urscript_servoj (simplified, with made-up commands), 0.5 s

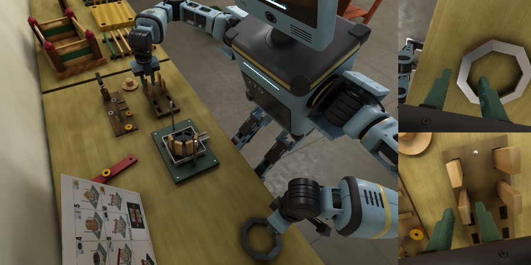R joints 126 75 -97 117 91 -89 -42, 431 -385 913, 0 0 -100, -99 10 0, 32. L joints 141 80 -121 130 -93 81 -35, 370 366 876, 0 0 -100, 99 11 0, 40. Torso joints 386. Base. Camera 687 383 1566, -36 -50 -79, -83 55 3
right: servoj([2.1917, 1.3118, -1.6994, 2.0401, 1.5934, -1.5483, -0.7416])
right: rq_move(182)
left: servoj([2.4671, 1.4012, -2.1177, 2.2731, -1.6209, 1.4130, -0.6072])
left: rq_move(163)
set_torso([0.386])
set_base([0.000, 0.000, 0.0000])

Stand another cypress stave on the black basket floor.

right: rq_move(255)
